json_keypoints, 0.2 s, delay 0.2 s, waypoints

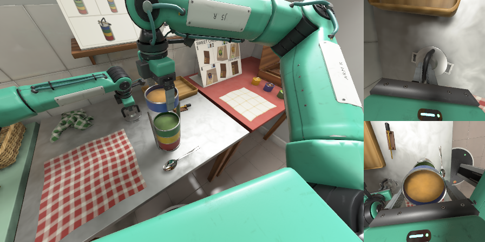R 452 -57 259, 1 0 -100, -95 -31 -1, 103. L 691 92 56, 32 9 -94, -91 -24 -34, 11. Base. Camera 132 -24 483, 65 -21 -73, -30 -95 0
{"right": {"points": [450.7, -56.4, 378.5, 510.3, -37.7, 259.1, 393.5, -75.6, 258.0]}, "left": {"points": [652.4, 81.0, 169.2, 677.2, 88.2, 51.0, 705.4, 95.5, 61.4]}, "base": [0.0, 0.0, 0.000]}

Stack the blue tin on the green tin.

{"right": {"points": [450.7, -56.4, 338.5, 504.1, -39.7, 219.0, 399.7, -73.6, 218.1]}, "left": {"points": [652.4, 80.8, 169.2, 682.1, 89.1, 52.8, 700.4, 93.8, 59.6]}, "base": [-0.2, -0.1, 0.000]}
